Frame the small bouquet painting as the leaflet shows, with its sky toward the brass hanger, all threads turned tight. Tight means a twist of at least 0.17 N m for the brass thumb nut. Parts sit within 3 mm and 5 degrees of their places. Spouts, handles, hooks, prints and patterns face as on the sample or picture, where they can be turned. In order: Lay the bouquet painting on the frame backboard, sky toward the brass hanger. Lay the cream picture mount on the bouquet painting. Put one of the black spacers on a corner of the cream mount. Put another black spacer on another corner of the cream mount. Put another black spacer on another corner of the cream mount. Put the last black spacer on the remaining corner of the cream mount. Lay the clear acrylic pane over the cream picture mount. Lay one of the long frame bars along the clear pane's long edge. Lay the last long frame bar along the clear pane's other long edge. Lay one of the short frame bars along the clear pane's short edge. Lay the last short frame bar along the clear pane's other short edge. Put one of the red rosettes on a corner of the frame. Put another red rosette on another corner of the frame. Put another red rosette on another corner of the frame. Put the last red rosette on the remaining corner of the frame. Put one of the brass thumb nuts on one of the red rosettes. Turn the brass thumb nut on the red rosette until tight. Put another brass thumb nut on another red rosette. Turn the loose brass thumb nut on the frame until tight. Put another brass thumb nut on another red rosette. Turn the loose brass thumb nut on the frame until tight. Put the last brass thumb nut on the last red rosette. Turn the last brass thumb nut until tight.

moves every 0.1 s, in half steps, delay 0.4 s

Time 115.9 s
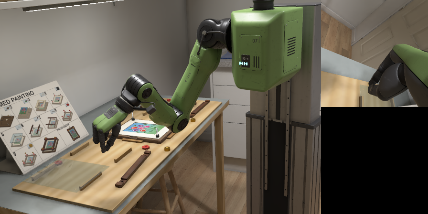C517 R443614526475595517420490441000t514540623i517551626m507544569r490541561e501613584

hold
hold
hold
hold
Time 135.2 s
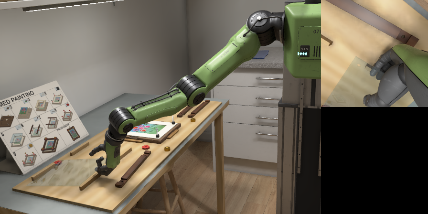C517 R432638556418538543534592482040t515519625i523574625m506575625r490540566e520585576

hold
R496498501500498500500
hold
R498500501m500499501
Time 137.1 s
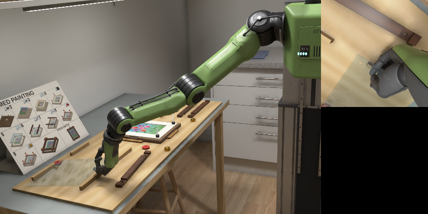C517 R430638557418539542534592483000t522564610i524575626m506576626r490540566e519584575

Rt502513486i499491499m500490498
Rt502512487
hold
R503486500
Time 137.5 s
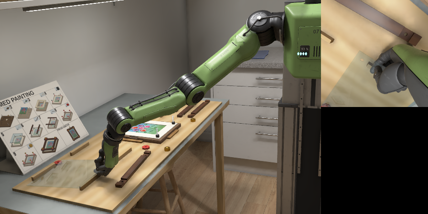C517 R430638557418539542535592483000t523573603i525582626m507582627r490540566e519584575

R504472499501502502500
R504458499503502500500
R502450499504500502500
R500440500504500502500
R501438502504500499500
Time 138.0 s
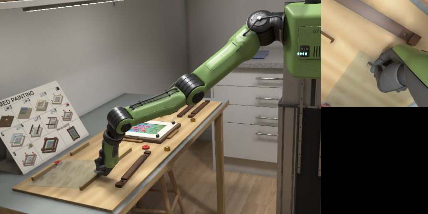C517 R431636557418538542535592483000t523574603i525582625m507583627r490540566e519584576

R502444503
R504458502503500500500
R504476502
hold
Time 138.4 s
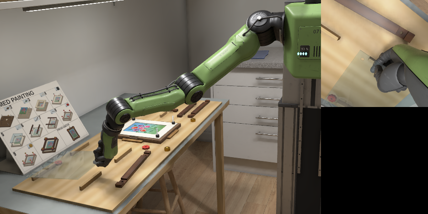C517 R431625556418537544535593485000t523574603i525582625m507583627r490540566e518582577

hold
hold
R501498502500500503500
R503498500
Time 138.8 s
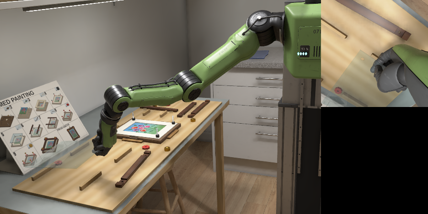C517 R431618556418537544535593487000t523574603i525582625m507583627r490540566e517581577

R510502490501494504500
R521504477502488509500
R535506467501482512500
R547508460500476513500
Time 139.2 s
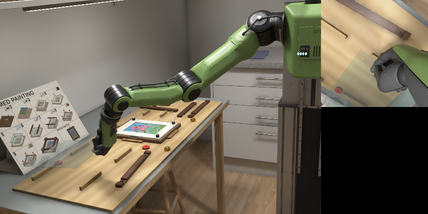C517 R431618556418537544535593487000t523574603i525582625m507583627r490540566e517582578

R561510458500474513500
R567510460498474511500
R572510466497474510500
R573510474496476508500
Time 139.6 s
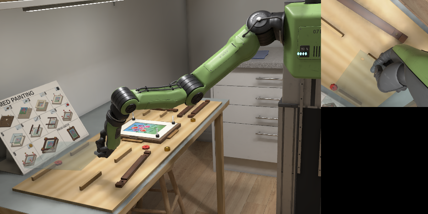C517 R436619550412532535531595491000t523574603i525582625m507583627r490540566e522590582

R561506482496482508500
R543502488496486505500
R522500493
hold
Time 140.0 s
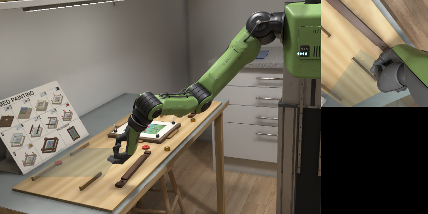C517 R451622541405526516525597494000t523574603i525582625m507583627r490540566e529600590

hold
hold
hold
hold
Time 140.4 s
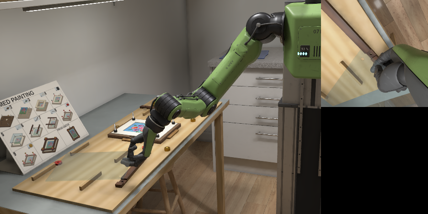C517 R459622539403524508524597494000t523574603i525582625m507583627r490540566e532602593

R500496503
hold
hold
hold
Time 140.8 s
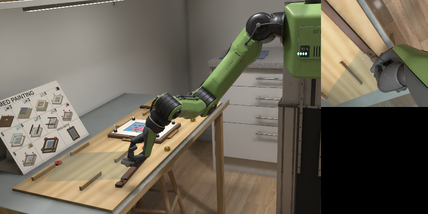C517 R458622539403524508524597494000t523574603i525582625m507583627r490540566e532602593

B497500498
B489500493
B478500485
B466501477
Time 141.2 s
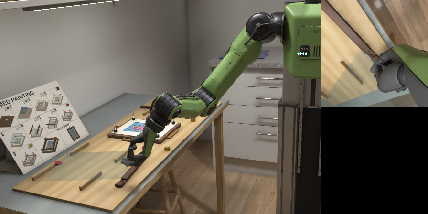C517 R458622539403524508524597494000t523574603i525582625m507583627r490540566e532602593

R503494510 B456501469
B447502465
B441502461
B436502458
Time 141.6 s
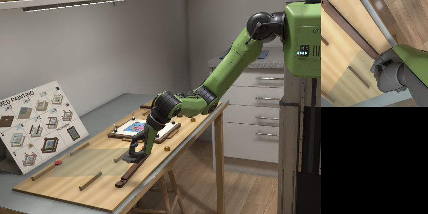C517 R460623553404524512524597494000t523574603i525582625m507583627r490540566e536602605

B435503456
B435503455
B437503458
B442502462
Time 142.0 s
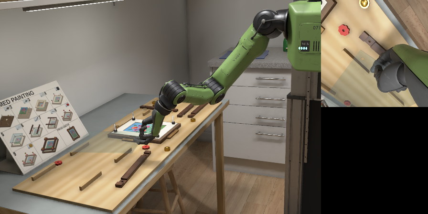C517 R469622596406524523523597491000t523574603i525582625m507583627r490540566e550602639

B449502466
B457501471
B467501478
B478501485
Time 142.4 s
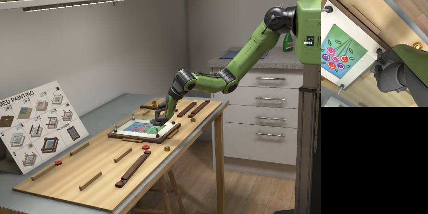C517 R485622642410524535521597488000t523574603i525583625m507583627r490540566e571602673

R498500496 B490500493
hold
hold
hold
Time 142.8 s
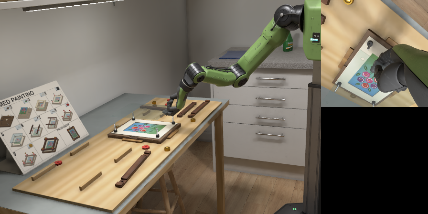C517 R496622666412524542520597486000t523574603i525583625m507583627r490540566e584602690

hold
R502496504
hold
hold
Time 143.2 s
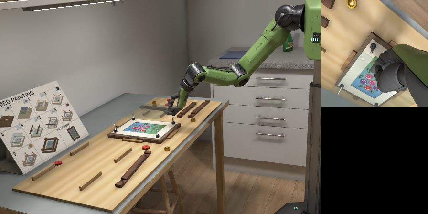C517 R496622665412524542520597486000t523574603i525583625m507583627r490540566e584602690

hold
hold
R498502489498498499500
R492506478497496498500
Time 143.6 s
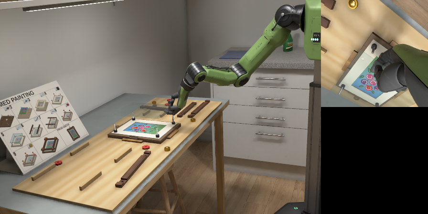C517 R496622665412524542520597486000t523574603i525583625m507583627r490540566e584602690

R492514483
R495520492498500499500
R500514500
hold
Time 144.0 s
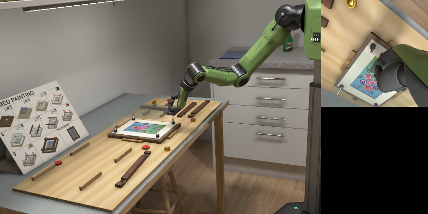C517 R495623663412526540522597485000t523574603i525583625m507583627r490540566e583602688

hold
hold
R500498500
hold
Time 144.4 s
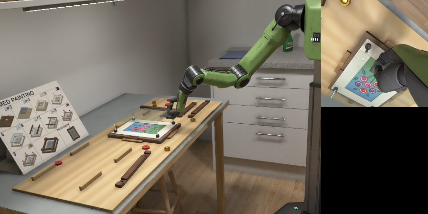C517 R494626662412527540523596484000t523574603i525583625m507583627r490540566e584603687

R503502499499498502500
R505506496
hold
hold
hold
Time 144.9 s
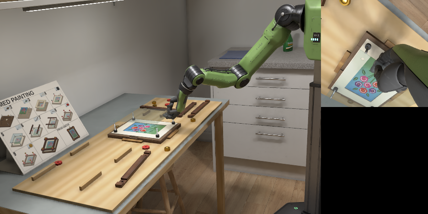C517 R494626662412527540523596484000t523574603i525583625m507583627r490540566e584603687

R502504501500500500500
R504510500
R504514500500500500500
R502514501
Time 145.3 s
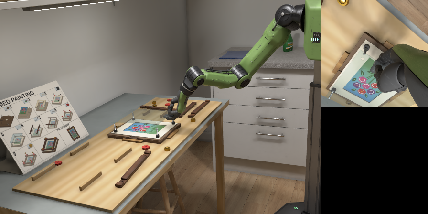C517 R495627661412527539523596484000t523574603i525583625m507583627r490540566e584603687

R501512503500502500500
R502512501
R500514500500500500500
R500514500500500500500
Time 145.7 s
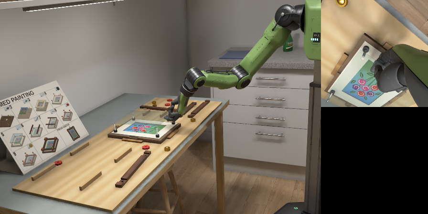C517 R495630661412528539524596484000t523574603i525582625m507583627r490540566e585604687

hold
R500508500
hold
hold
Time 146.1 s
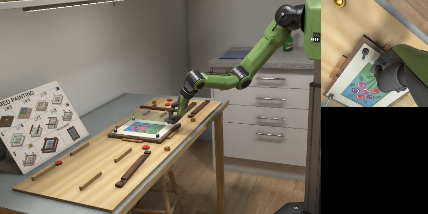C517 R495632662412529539524596483000t523574603i525582625m507582627r490540566e586604687

R502494501
R502480501
R500468500503500502500
R500466500
R500478500
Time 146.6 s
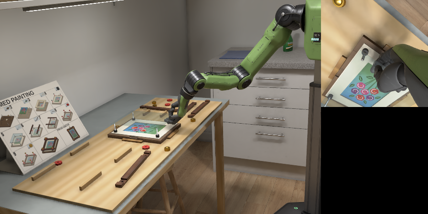C517 R495632662412529539524596483000t523574603i525582625m507582627r490540566e586604686

R499490502
hold
R501498503
hold
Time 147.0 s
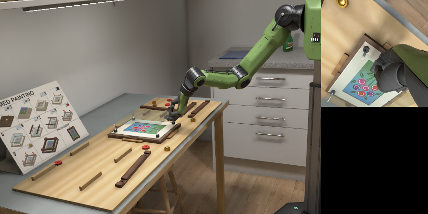C517 R495627661412528539524596484000t523574603i525582625m507583627r490540566e584603686

hold
R501504503498500503500
R500512504
R500516504
R499514502
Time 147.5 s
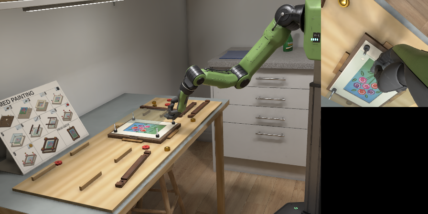C517 R495626661412528539524596485000t523574603i525582625m507583627r490540566e584603687

R500514500
R500514500499500502500
R502514501
R502512501498502499500
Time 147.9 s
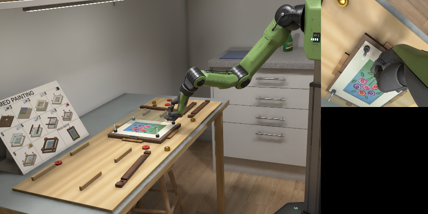C517 R495629662412528539523596483000t523574603i525582625m507583627r490540566e585604687

R501508498
R502504501500500500500
R502498501
hold
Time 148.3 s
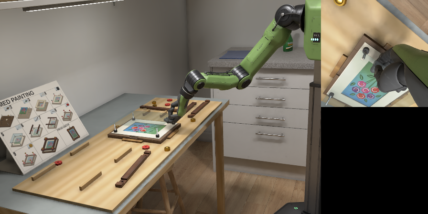C517 R495632662412528539523596483000t523574603i525582625m507583627r490540566e586604687

hold
hold
R502506501
R502514501497502501500
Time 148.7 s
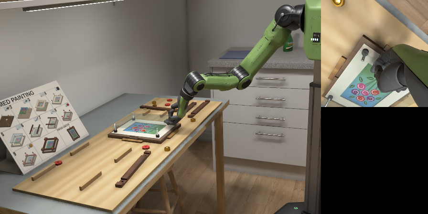C517 R495633662412529539523596482000t523574603i525582625m507583627r490540566e586605687

R502516501
R502512501
R502506501
hold
hold
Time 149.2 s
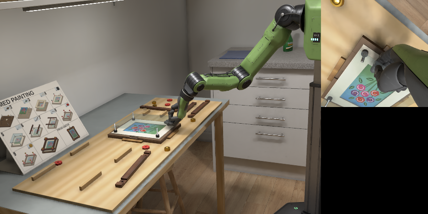C517 R495635662413529539523595481000t523574603i525582625m507583627r490540566e586605687

hold
hold
hold
R503500499
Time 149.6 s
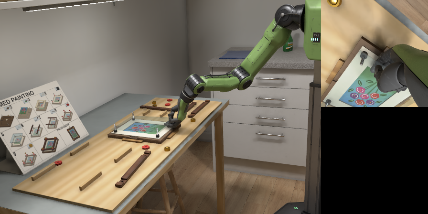C517 R495637662413529539523595481000t523574603i525582625m507583627r490540566e587605687

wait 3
Rt495479516i500500501m500499500
Rt492466520i500500501m500499500
Rt492465520i500500499m500499500
R502498501t493466511i500500499m500501500
Rt498492503
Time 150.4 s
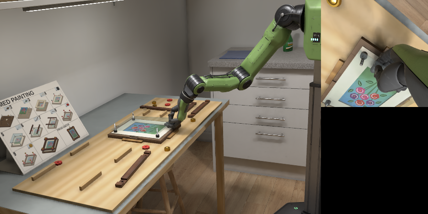C517 R495637662413529539524595481000t522573604i525582626m507583627r490540566e587605687

Rt501504499
Rt502511497m500499500
Rt502508497
Rt501505498
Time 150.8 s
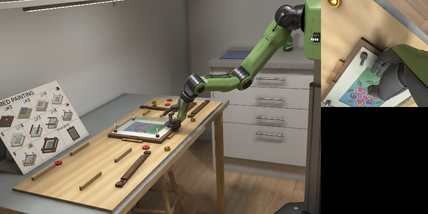C517 R495637662413529539523595481035t513533625i525582625m507583627r490540566e587605687

Rt501504499
hold
hold
hold
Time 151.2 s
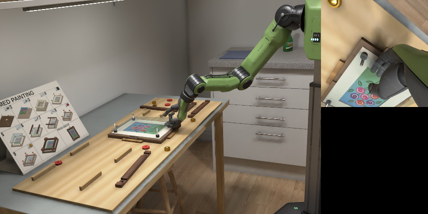C517 R495637662413529539523595481024t516544622i525582625m507583627r490540566e587605687

hold
Rt500499500
R499500497
hold
R500500500500500500500
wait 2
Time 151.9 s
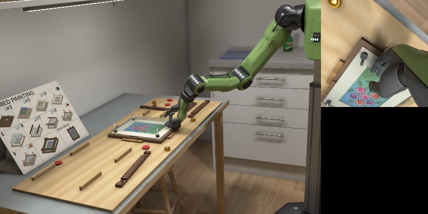C517 R495637662413529539523595481021t516547621i525582625m507583627r490540566e587605687

R512500493499500497500
R522502488
R525504487498500499500
R521504490498500499500
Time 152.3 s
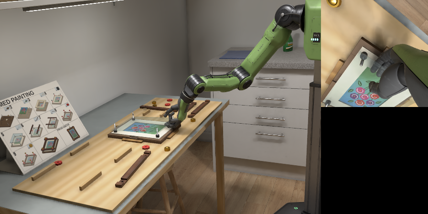C517 R495637662413529539523595481022t516546621i525582625m507583627r490540566e587605687

R518504490498500499500
R517506492498500499500
R517506492498500499500
R518500490498498499500
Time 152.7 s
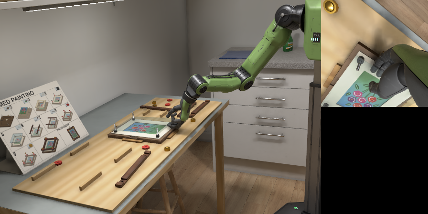C517 R499638660413531539525595480022t516546621i525582625m507583627r490540566e589607687

R525488487
R529472485499500497500t500499501
R523452486502500497500t499497502
R513434491506500499500
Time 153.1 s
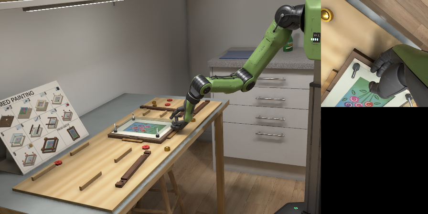C517 R503639658413533538526594478022t516546621i525582625m507583627r490540566e591608687

R506436499
R502450501504502500500
R501472503
R499488502
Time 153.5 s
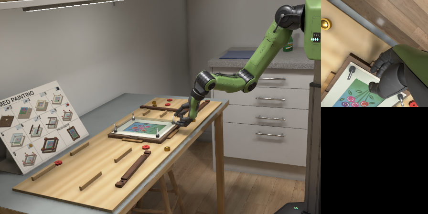C517 R508631655414534537528594479023t516544623i525582625m507583627r490540566e591608687

hold
hold
Rt500486501i499490500m499490498
Rt500472501i499498500m499498498
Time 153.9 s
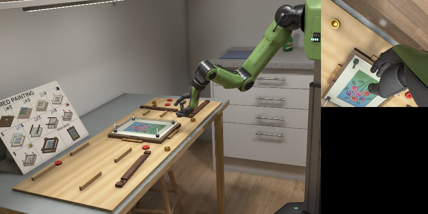C517 R509622656414533539527594481024t515543623i525582625m507583627r490540566e588607686

Rt501470501i499509500m499508498
Rt500467501i500521500m500520500
Rt500469499i500525499m500524500
Rt500476498m500519500
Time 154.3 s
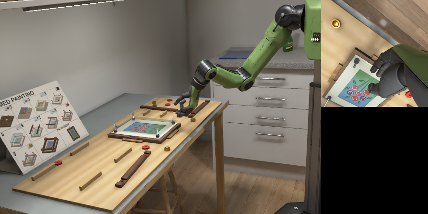C517 R508622656414533539527594482026t515537624i524578625m507578626r490540566e588606686

hold
hold
Ri500501500
hold
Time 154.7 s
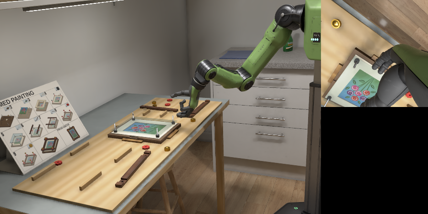C517 R508622656414533539527594482089t515496625i524601625m506599626r490540566e588606686

hold
B507500506
Rt499499500 B519500517
B533501531
R494506491 B545502543
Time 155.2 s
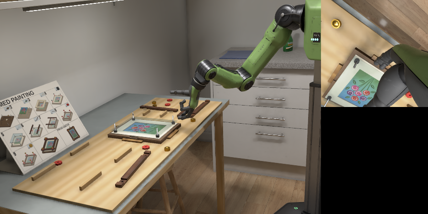C517 R508622656414533539527594482096t516488623i524606624m506606625r490540566e588606686

R494504491 B554503551
R499500494 B559503554
R503498497500500500500 B560503554
B557503551
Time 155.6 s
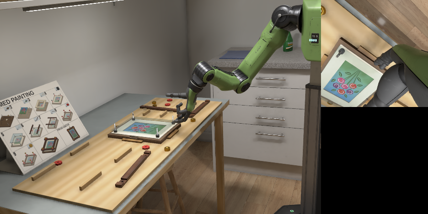C517 R500622633411533532529594483096t515487623i524606624m506606625r490540566e577607669

B551502546
R501498501 B541502536
B528501525
R502496506 B513501512
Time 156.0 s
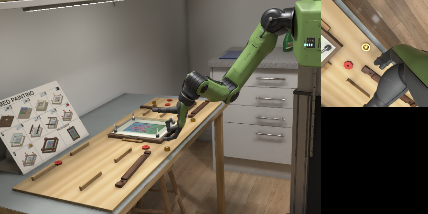C517 R488622585407533517531594488096t515487623i524606624m506606625r490540566e559607634

R502496509
hold
R502500503
hold
